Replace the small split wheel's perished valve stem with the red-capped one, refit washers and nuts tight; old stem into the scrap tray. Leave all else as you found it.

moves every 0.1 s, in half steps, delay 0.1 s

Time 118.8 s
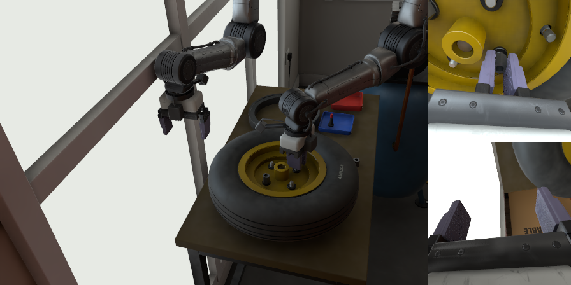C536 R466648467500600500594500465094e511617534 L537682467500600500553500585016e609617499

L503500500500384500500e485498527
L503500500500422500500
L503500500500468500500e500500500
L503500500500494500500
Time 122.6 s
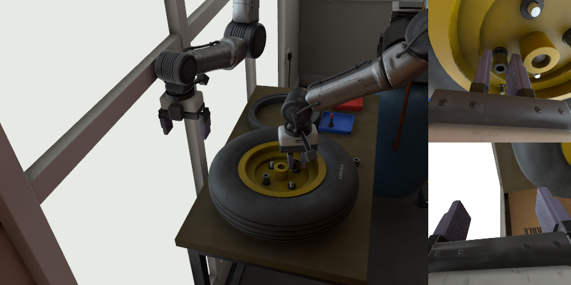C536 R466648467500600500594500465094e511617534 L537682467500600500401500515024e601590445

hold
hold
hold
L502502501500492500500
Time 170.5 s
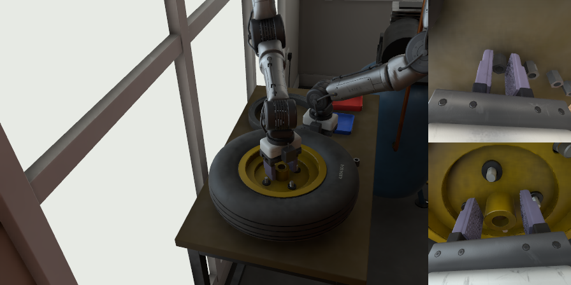C536 R525685463500600500591500541054e528618542 L564706517500600500582500443021e619613477

hold
R500500500500500500460
R500500500500500500460
R500500500500500500460
hold
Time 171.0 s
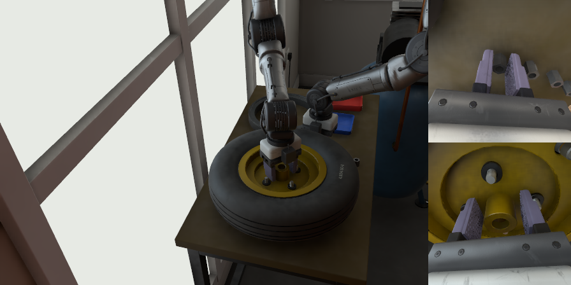C536 R525686463500600500591500541054e528618542 L564706517500600500582500443021e619613477

R500500500500500500460
R500500500500500500460
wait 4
R500498500
R498496499
R500492497 L500494500
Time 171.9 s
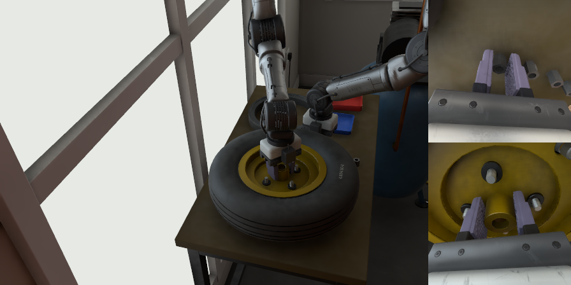C536 R525686463500600500591500541038e528618542 L564706517500600500582500443021e619613477

R500486497 L500486500
R500480497 L498472499
R501474496 L500460497
R501474496 L500448497
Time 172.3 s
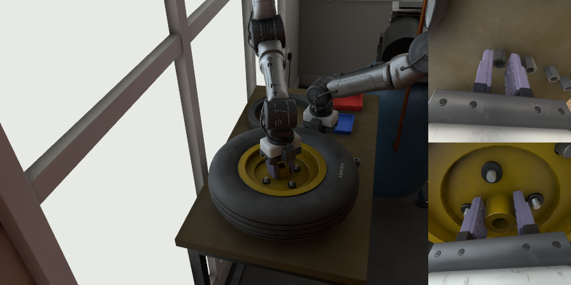C536 R525684463500600501591500541038e528618542 L564702517500600500582500443021e620613475

R500476497 L500440497e509488471
R500472497 L498436499e506488471
R500476497 L498436499e506488474
L500444500e507492480
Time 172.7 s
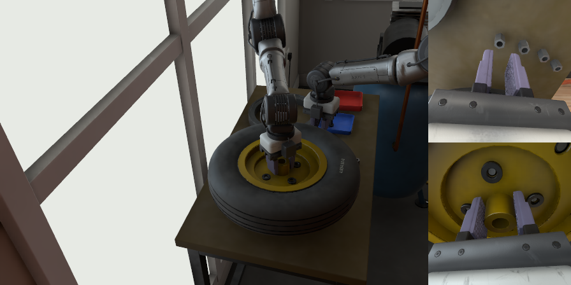C536 R525680463500600501591500541038e528618543 L564689517500600500582501443021e622610470

L498454499
L500468497
L500478497
L500490500
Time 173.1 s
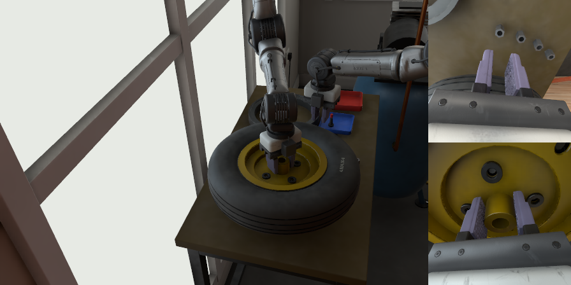C536 R525680463500600500591500541038e528618543 L564680517500600500582501443021e623609466

hold
L500500500
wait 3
R500492497
hold
hold
R500490497
R500486497
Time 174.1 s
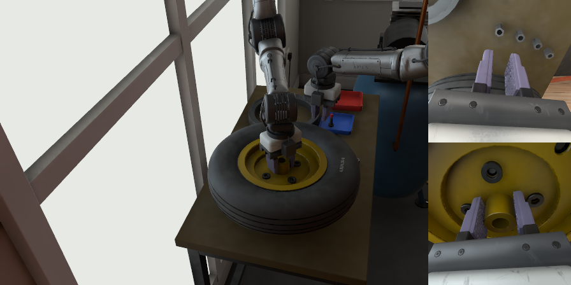C536 R525680463500600501591500541038e528618543 L564679517500600500582500443021e624609466

R500476497
R500466497
R500454497
R500446497 L498500499
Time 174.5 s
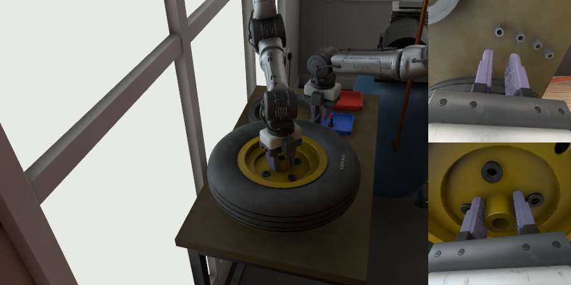C536 R525677463500600500591500541038e529618543 L564679517500600500582500443021e624609466

R500438497
R498434496
R492438488
R487446476 L497498497
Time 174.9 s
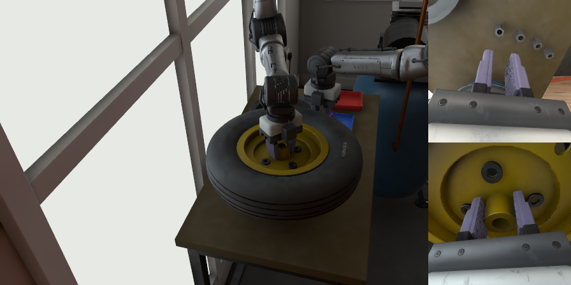C536 R525666463500600501591500541038e529618544 L564679517500600500582500443021e624609466

R477458456 L489492488498498499500
R467470440 L480484475498496499497
R456480425 L464478456500492500500
R452486417 L450476439500490500500e478482471
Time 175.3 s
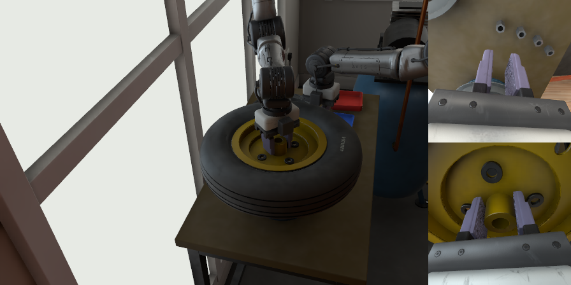C536 R521659455500600501591499541038e527617536 L563678515500600500583500444021e623608465

R451488413 L437480423500486500500e468478467
R451488413 L426486411500484500500e461476469
R451488413 L420492406500484500500e458478475
R451488413 L422496407499484502500e456480481
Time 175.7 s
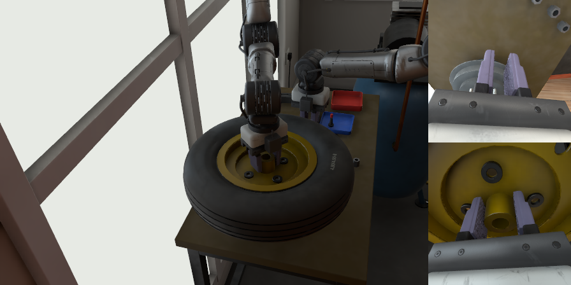C536 R512658438500600501591499541038e520614519 L551674501500600500588500452018e617604459

R454488419 L431500418499484502500e459482486
R457488427 L442500429500486500500
R467488443 L456500450500490500500
R475488458 L470498467
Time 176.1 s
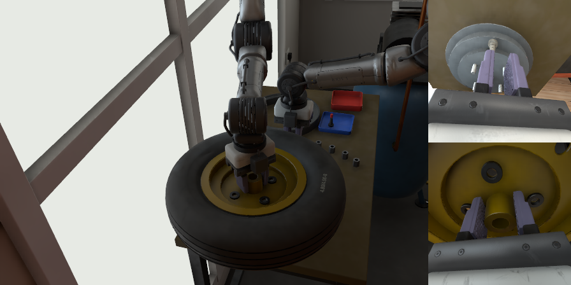C536 R503658422500600501591499541038e513606503 L536674484500600500592500462018e608601456

R488490477 L486498485
R495492490
hold
hold
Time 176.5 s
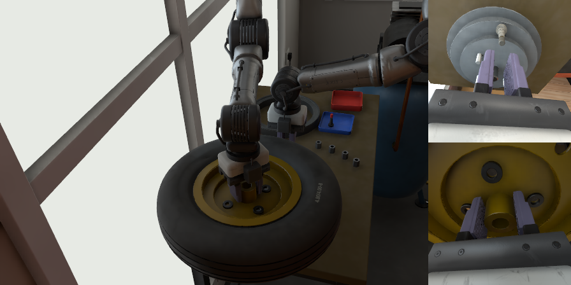C536 R499657417500600500591500541038e511602497 L532673479500600500593500464018e606600456

L500500497
hold
L500500497
L498500496
hold
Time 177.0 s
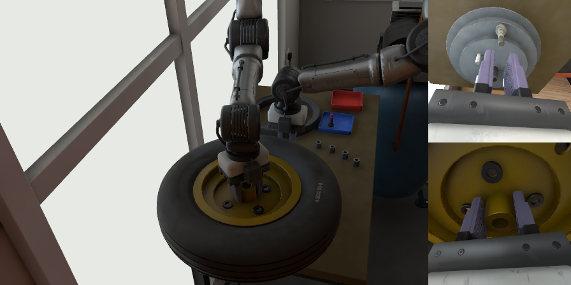C536 R499657417500600500591500541038e511602497 L533673479500600500593500464018e606600456

hold
hold
L500508497
L500518497
L501528498
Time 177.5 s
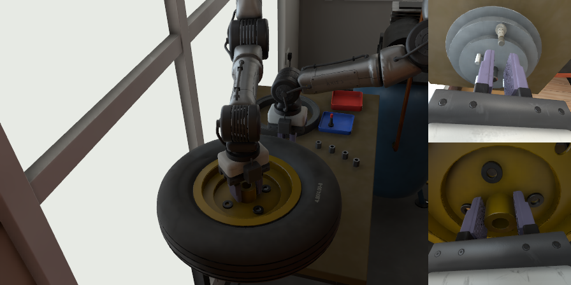C536 R499657417500600500591500541038e511602497 L533675479500600500593500464018e606600456

R497490497 L498534499
L498536499
L497532500
L498522499
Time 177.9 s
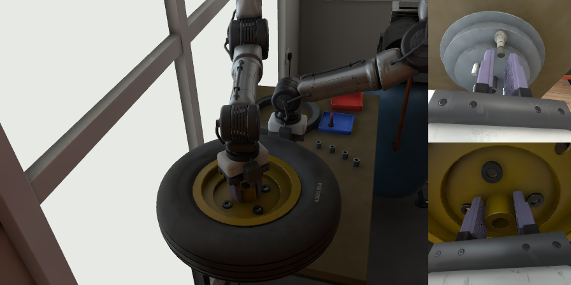C536 R499657417500600500591500541038e511602497 L533682479500600500593500464018e605601459

R500492497 L500512497
L500504497
hold
L498500499500498500482
hold
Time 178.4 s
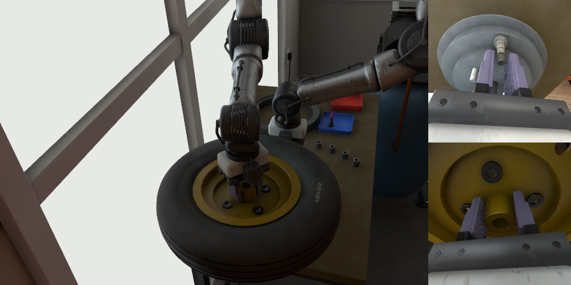C536 R499657417500600500591500541038e511602497 L533684479500600500593500464018e604602461

hold
hold
hold
hold
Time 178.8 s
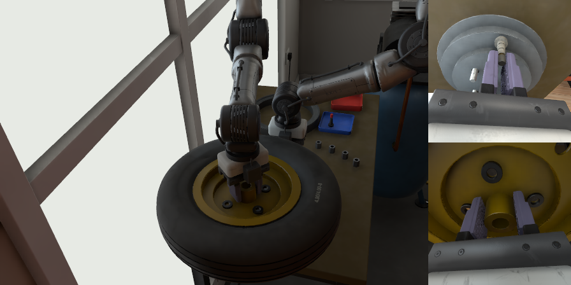C536 R499657417500600500591500541038e511602497 L533684479500600500594500465008e604602461

hold
hold
L500486497e500492487
L500470497
L498452496
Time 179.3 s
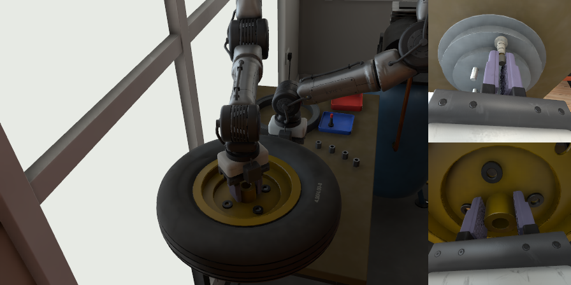C536 R499657417500600500591500541038e511602497 L533682479500600500594500465007e604602460

L498446499
L499448502
L503460503
L514478517
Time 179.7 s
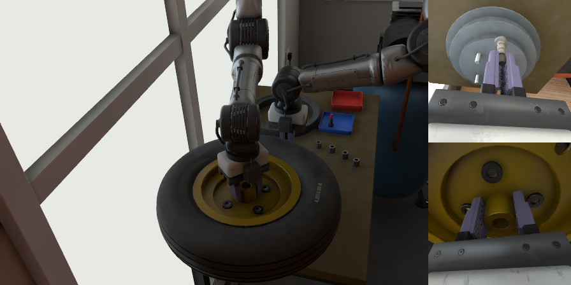C536 R499657417500600500591500541038e511602497 L533672479500600500594500465007e606600456

L529492537e520508501
L548500567e531516510
L562500584e541522519
L575502600e547528532
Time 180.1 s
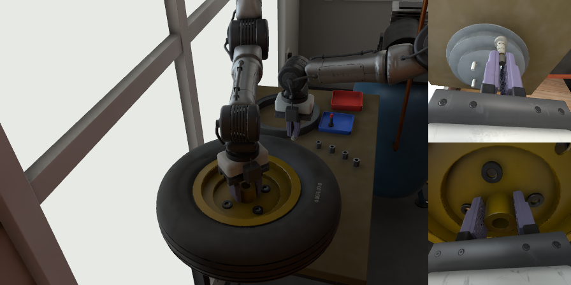C536 R499657417500600500591500541038e511603497 L540670489500600500594500465007e610601456

L578502606e547530537
L578500609e545530543
L578500609e544530548
L578500609e542528552
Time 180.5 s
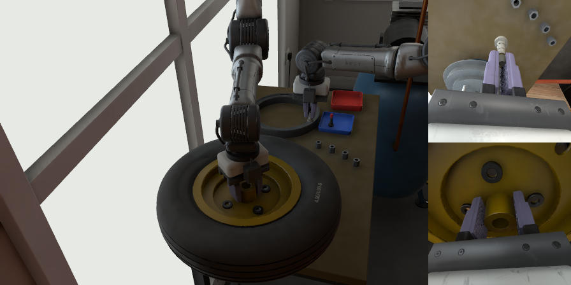C536 R499657417500600500591500541038e511602497 L556670511500600500594500465007e620607463

L579500607e540528555
L579500607e539524559
L578500609e538524564
L578500609e536520565
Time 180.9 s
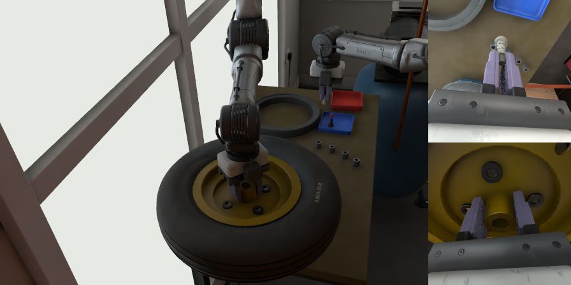C536 R499657417500600501591500541038e511602497 L573670534500600500594500465007e628613474

L579504607e537518568
L579516607e536516572
L578530606e534512577
L572546598e547508587
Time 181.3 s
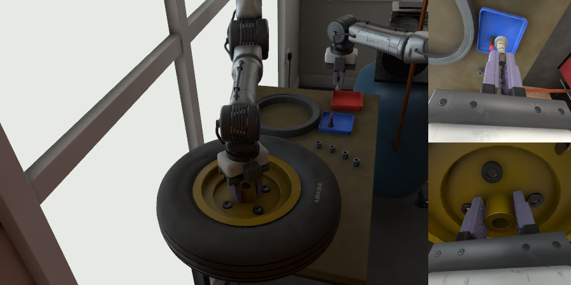C536 R499657417500600500591500541038e511602497 L589672557500600500594500465007e636616488

L564554586e546502584
L549550563
L529536540
L511520518
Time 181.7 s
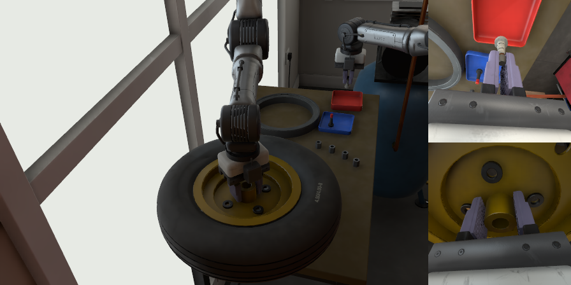C536 R499657417500600501591500541038e511602497 L602682573500600500594500465007e644617505

hold
hold
hold
hold
hold
